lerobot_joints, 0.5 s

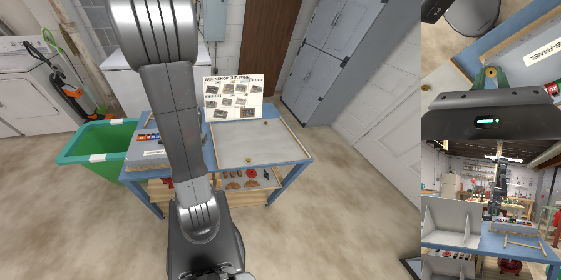R joints -8 21 119 0 40 38, 365 -25 97, 0 0 -100, 51 86 0, 24. Torso joints 457. Camera -92 -14 667, 66 -12 -74, -18 -98 0
{"j1.pos": -7.7, "j2.pos": 20.5, "j3.pos": 119.2, "j4.pos": -0.2, "j5.pos": 40.4, "j6.pos": 38.2, "grip.pos": 22, "t1.pos": 456.9}

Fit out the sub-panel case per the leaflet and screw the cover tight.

{"j1.pos": -7.4, "j2.pos": 20.5, "j3.pos": 119.0, "j4.pos": 0.2, "j5.pos": 40.7, "j6.pos": 105.7, "grip.pos": 13, "t1.pos": 457.0}
